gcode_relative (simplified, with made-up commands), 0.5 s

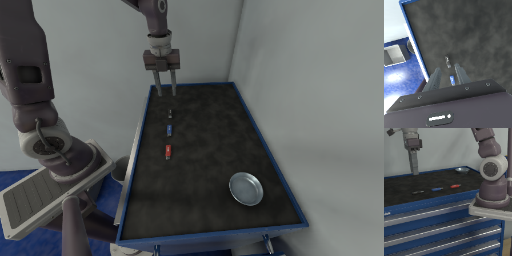R 470 -26 114, 0 0 -100, 70 -71 0, 42. Camera 170 -408 426, 51 44 -74, 65 -76 0

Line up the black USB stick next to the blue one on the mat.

M2
